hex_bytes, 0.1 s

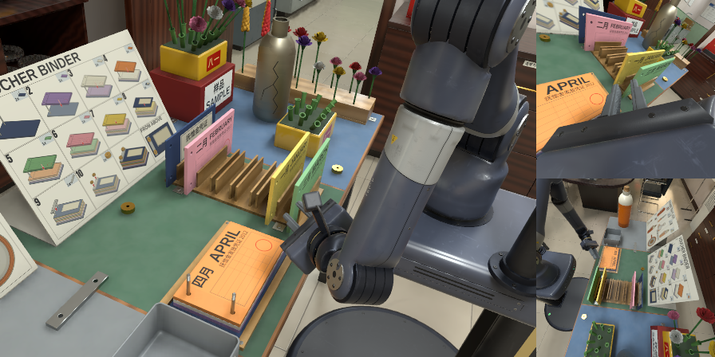R 107 499 606, -28 32 91, 67 -62 42, 20. Base. Camera 621, 7 58 81, 99 -11 0

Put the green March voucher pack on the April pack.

85586285F7DB6D0930C52800800800
